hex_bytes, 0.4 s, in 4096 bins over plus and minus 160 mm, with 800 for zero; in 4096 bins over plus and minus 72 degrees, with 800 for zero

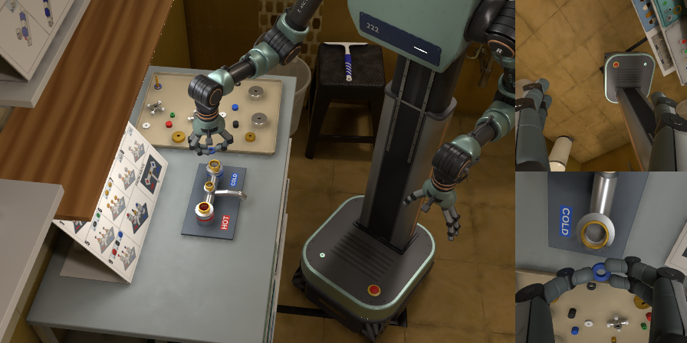R -143 1310 1195, 0 100 0, -99 0 -12, 14, tips 0 -17 129, 12 12 130, -12 16 131. L 452 1322 963, -1 100 2, -72 -2 70, 126, tips 0 75 145, 12 -74 147, -12 -74 147. Base. Camera 2244, 0 76 65, 100 1 0

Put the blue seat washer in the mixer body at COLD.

9C67B77FA8017FF7E4FF18008008008008008008008008008007FB801800800800000800800800800800800800800800800800800
